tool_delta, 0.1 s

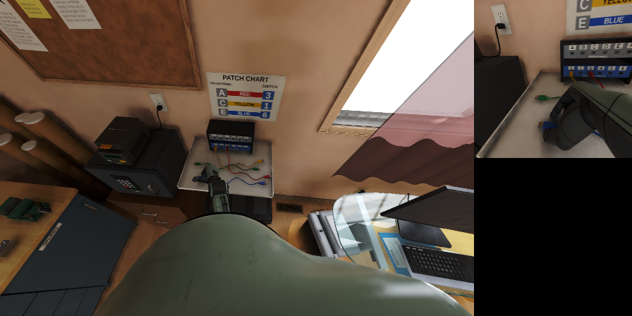R -205 805 456, -60 79 15, 24 0 97, 12, tips 20 35 148, 20 80 150, 8 52 89, -13 48 80. Head -15 54. Camera 826, 0 81 59, 100 0 0

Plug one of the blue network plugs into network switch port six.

R496500505500500500497t500502499i500497500m499500500r500500499
